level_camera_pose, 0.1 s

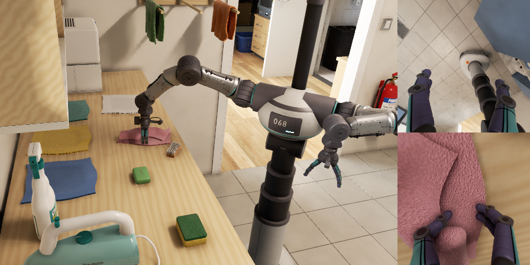R -173 727 1283, 0 100 -2, 5 -2 -100, 31, tips 0 -21 95, 8 21 96, -8 21 96. L 409 610 896, 0 100 0, -89 0 45, 83, tips 0 50 96, 8 -49 97, -8 -49 97. Camera 740, 3 47 88, 100 -6 0
R457682571500600498505498400031t500500500i500500500m500500500 L602653474500600500411500545083t500500500i500500500m500500500

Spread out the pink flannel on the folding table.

R457683571500600498505498400023t500504500i500495500m500495500 L602652474500600500411500545083
